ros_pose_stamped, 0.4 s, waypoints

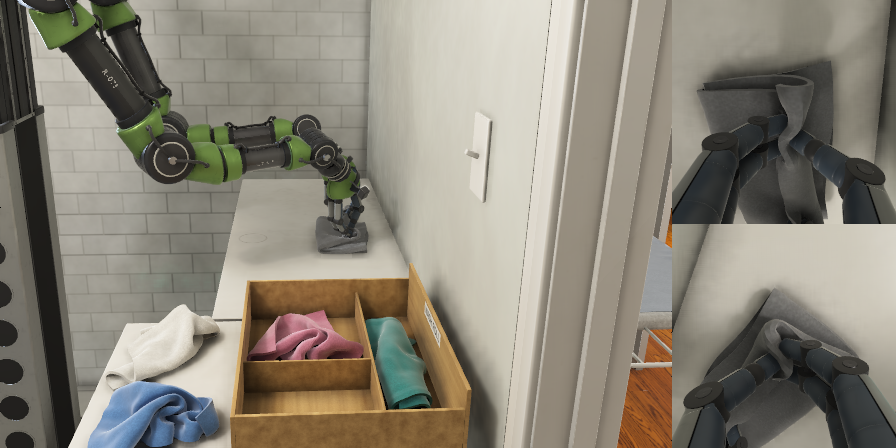R 633 79 53, 10 9 -99, -76 -64 -13, 0, tips 0 -10 144, 12 4 146, -12 2 147. L 635 213 50, 12 -3 -99, 96 -25 12, 0, tips 0 12 144, 12 -4 147, -12 -3 146. Base. Camera 494 -1484 602, 7 94 -32, 100 -7 1
right_pose: {position: {x: 0.6333, y: 0.0792, z: 0.0529}, orientation: {x: -0.904, y: 0.423, z: -0.026, w: 0.060}}
right_gripper: {position: 0.0000}
right_thumb: {thumb_x: 0.0000, thumb_y: -0.0103, thumb_z: 0.1436}
right_index: {index_x: 0.0115, index_y: 0.0043, index_z: 0.1459}
right_middle: {middle_x: -0.0115, middle_y: 0.0016, middle_z: 0.1465}
left_pose: {position: {x: 0.6347, y: 0.2131, z: 0.0502}, orientation: {x: 0.791, y: 0.609, z: 0.038, w: 0.049}}
left_gripper: {position: 0.0000}
left_thumb: {thumb_x: 0.0000, thumb_y: 0.0119, thumb_z: 0.1443}
left_index: {index_x: 0.0115, index_y: -0.0036, index_z: 0.1465}
left_middle: {middle_x: -0.0115, middle_y: -0.0031, middle_z: 0.1464}
base: {forward: 0.0000, left: 0.0000, turn_left: 0.000}

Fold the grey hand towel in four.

right_pose: {position: {x: 0.6391, y: 0.0778, z: 0.0439}, orientation: {x: -0.902, y: 0.427, z: -0.029, w: 0.064}}
right_thumb: {thumb_x: 0.0000, thumb_y: 0.0175, thumb_z: 0.1262}
right_index: {index_x: 0.0115, index_y: -0.0197, index_z: 0.1319}
right_middle: {middle_x: -0.0115, middle_y: -0.0229, middle_z: 0.1310}
left_pose: {position: {x: 0.6388, y: 0.2126, z: 0.0421}, orientation: {x: 0.790, y: 0.609, z: 0.039, w: 0.055}}
left_thumb: {thumb_x: 0.0000, thumb_y: -0.0178, thumb_z: 0.1263}
left_index: {index_x: 0.0115, index_y: 0.0211, index_z: 0.1322}
left_middle: {middle_x: -0.0115, middle_y: 0.0210, middle_z: 0.1324}
